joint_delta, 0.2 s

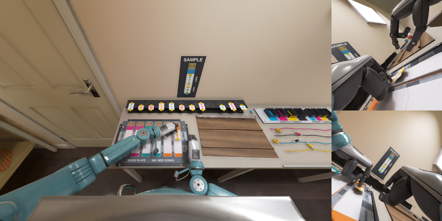R joints -1 28 -61 104 97 66 -72, 378 -127 61, 77 -1 -64, 64 -12 76, 9, tips 15 30 124, 15 64 125, 6 44 74. L joints 28 15 -58 71 -67 13 93, 455 -64 19, 30 -52 -80, -40 69 -60, 0, tips 21 -44 80, 17 -46 124, 6 -43 74. Torso joints 425. Base. Head 0 50. Camera 110 -1 627, 64 0 -77, 0 -100 0

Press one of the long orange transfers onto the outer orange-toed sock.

R509572536523538468533501t500500500i499500500m500500500 L509525452537487458544500t500500500i502509496m500500500 B500500500 E500500
